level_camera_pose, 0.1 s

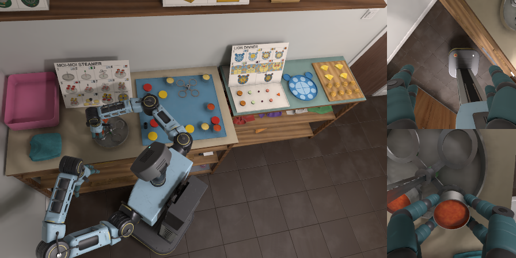R -349 1526 677, 0 100 0, 0 0 -100, 35, tips 19 -25 130, 19 26 130, -19 25 131, -19 -25 130. L -321 1260 320, 0 100 0, 55 0 84, 112, tips 19 66 131, 19 -66 131, -19 -66 131, -19 66 131. Base. Camera 1607, 12 89 43, 99 -14 0
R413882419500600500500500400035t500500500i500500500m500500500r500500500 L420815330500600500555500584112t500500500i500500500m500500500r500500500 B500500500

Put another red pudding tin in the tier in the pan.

R413882419500600500500500400020t500513496i502479493m502479493r502520493
